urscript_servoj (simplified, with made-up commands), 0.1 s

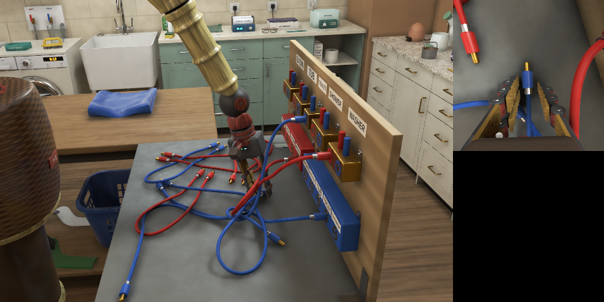R joints -4 60 26 67 -18 14 -42, 750 34 30, 25 -6 -97, 87 -43 25, 32. Torso joints 484. Base. Camera 593 -995 664, 5 90 -44, 100 -8 -4
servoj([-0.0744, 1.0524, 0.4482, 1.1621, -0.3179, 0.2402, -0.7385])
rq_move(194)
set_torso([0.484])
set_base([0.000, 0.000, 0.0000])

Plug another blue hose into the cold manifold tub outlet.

servoj([-0.0737, 1.0557, 0.4452, 1.1613, -0.3120, 0.2434, -0.7448])
rq_move(255)
set_base([0.000, 0.000, 0.0001])
